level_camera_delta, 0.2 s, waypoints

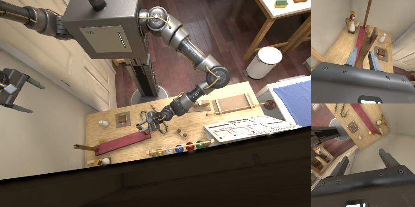R -534 449 231, 0 100 0, -20 0 -98, 92. L -213 880 204, -83 50 -25, -29 0 96, 34. Base. Camera 1104, -13 92 38, 99 14 0

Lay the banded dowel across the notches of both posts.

R501500501 L521487507500500500500 B500500500
